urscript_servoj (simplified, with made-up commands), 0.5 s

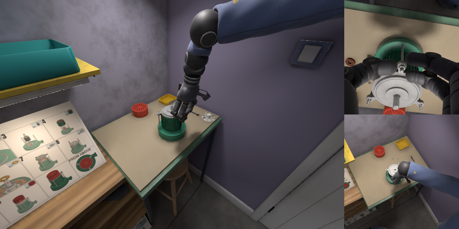R joints 133 39 -117 127 -66 21 43, 624 -145 161, 10 9 -99, -69 73 -1, 12, tips 0 -18 159, 15 16 159, -15 17 160. Torso joints 525. Base. Head -8 36. Camera 141 -18 536, 80 -12 -59, -15 -99 0
servoj([2.3262, 0.6762, -2.0503, 2.2154, -1.1455, 0.3697, 0.7575])
rq_move(235)
set_thumb([0.000, -0.018, 0.159])
set_index([0.015, 0.016, 0.159])
set_middle([-0.015, 0.017, 0.160])
set_torso([0.525])
set_base([0.000, 0.000, 0.0000])
set_head([-0.1467, 0.6325])

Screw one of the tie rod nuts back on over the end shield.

servoj([2.3565, 0.6604, -2.0967, 2.2009, -1.1131, 0.3819, -0.1811])
set_index([0.015, 0.016, 0.160])
set_base([0.000, 0.000, -0.0001])
set_head([-0.1451, 0.6319])
